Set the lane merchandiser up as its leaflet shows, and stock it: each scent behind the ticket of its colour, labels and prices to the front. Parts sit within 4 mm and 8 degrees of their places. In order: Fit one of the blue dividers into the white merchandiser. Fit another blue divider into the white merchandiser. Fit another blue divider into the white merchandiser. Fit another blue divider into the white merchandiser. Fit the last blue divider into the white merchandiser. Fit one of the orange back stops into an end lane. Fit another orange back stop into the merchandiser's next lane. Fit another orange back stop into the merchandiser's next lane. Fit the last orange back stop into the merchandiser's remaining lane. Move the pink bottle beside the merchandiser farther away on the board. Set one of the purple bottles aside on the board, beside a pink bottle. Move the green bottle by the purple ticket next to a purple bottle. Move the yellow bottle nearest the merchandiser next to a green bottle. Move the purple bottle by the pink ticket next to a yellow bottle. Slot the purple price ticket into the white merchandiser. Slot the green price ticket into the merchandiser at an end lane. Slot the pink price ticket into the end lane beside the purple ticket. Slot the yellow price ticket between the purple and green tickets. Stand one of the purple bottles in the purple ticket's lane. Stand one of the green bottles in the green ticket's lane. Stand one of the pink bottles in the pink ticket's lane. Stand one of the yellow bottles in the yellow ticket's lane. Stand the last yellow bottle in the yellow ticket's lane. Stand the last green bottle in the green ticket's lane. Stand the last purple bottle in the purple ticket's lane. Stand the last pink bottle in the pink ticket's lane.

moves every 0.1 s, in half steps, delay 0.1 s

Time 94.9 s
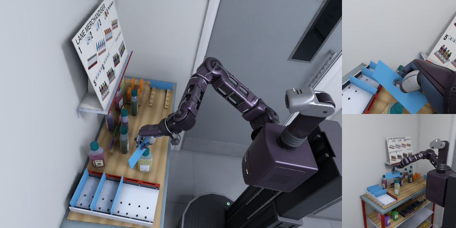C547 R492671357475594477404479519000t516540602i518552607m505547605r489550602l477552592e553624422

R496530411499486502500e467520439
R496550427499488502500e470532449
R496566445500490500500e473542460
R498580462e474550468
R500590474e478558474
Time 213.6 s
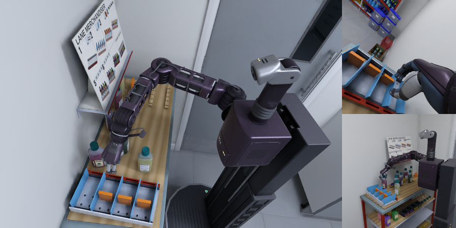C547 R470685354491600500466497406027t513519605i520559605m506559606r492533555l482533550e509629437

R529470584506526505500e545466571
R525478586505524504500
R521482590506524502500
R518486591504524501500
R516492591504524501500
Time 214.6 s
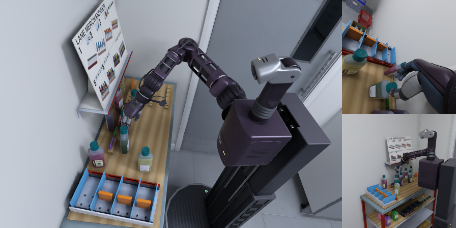C547 R480678403489599511428500431027t513519605i520559605m506559606r492533555l482533550e540628471

R514500590502524501500e569526539
R512500593503524500500e567528535
R510500591503524500500
R507500592504524501500
R506502590504522501500
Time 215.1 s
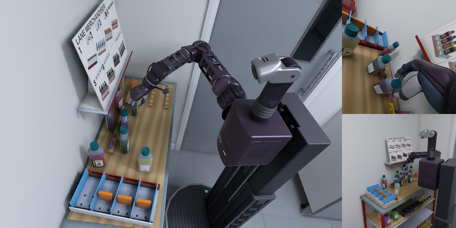C547 R483678429491599514414500449027t513519605i520559605m506559606r492533555l482533550e558636480

R506502590504522501500
R504504589506524502500
R501504589505524504500
R500506588506522502500
R497508588507522504500
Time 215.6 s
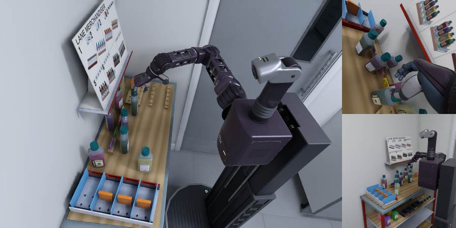C547 R484679454493598519405499468027t513519605i520559605m506559606r492533555l482533550e569641482

R497510588507522504500e522516502
R496508590507520504500e520518501
R497506591507520504500
R496506593510522503500
R496510593510522503500
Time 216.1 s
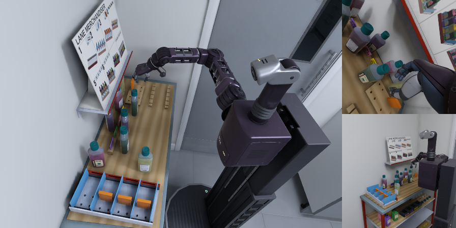C547 R483681479494596526401498487027t513519605i520559605m506559606r492533555l482533550e574644483

R493512590507520504500
R487516591507520504500
R481524586507518504500
R470538571506512502500
R460554558506508502500
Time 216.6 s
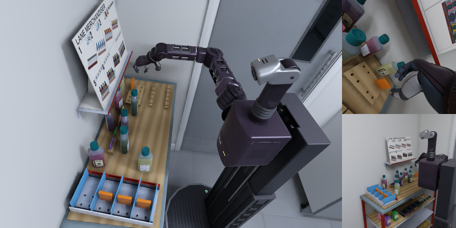C547 R480686503497594533400496504027t513519605i520559605m506559606r492533555l482533550e569643482

R452562546e431482487
R451566534e420488481
R457566524e424498479
R469566516e435512478
R481554507
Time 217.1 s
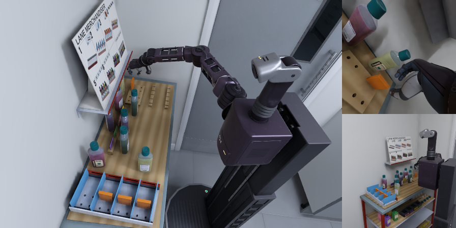C547 R469703514498594535400495507027t513519605i520559605m506559606r492533555l482533550e551641477

R488542498
R495534496
R498528496
R501526496
R502524494
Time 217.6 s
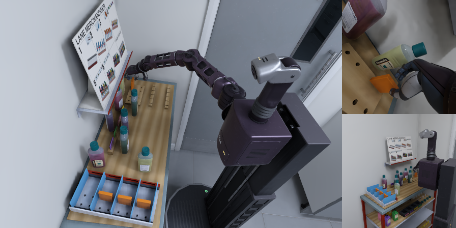C547 R466714515497594535400495507027t513519605i520559605m506559606r492533555l482533550e545645475

R501518496
R501512496
R502508494
hold
hold
